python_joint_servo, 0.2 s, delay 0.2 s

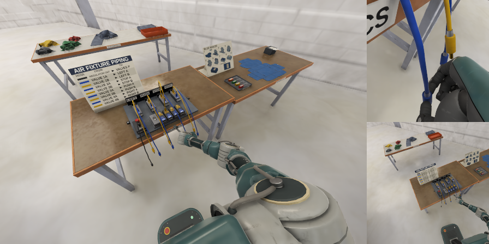R joints 33 24 -61 52 6 -63 123, 572 -268 722, 17 8 -98, 29 -96 -3, 4, tips 18 32 107, 19 58 109, 6 43 74, -10 40 66, -22 39 60. Torso joints 845. Base. Head -23 50. Camera 124 -33 1562, 59 -25 -77, -39 -92 0
arm.servo_j([0.575, 0.428, -1.060, 0.916, 0.102, -1.106, 2.151])
arm.gripper.move(0.004)
arm.move_thumb(0.018, 0.032, 0.107)
arm.move_index(0.019, 0.058, 0.109)
arm.move_middle(0.006, 0.043, 0.074)
arm.move_ring(-0.010, 0.040, 0.066)
arm.move_little(-0.022, 0.039, 0.060)
torso.move(0.845)
base.move(0.000, 0.000, 0.000)
head.move(-0.398, 0.880)

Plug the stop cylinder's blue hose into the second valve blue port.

arm.gripper.move(0.000)
arm.move_thumb(0.021, 0.057, 0.091)
arm.move_index(0.023, 0.036, 0.091)
arm.move_middle(0.006, 0.043, 0.071)
arm.move_ring(-0.010, 0.040, 0.063)
arm.move_little(-0.021, 0.040, 0.056)
head.move(-0.397, 0.878)
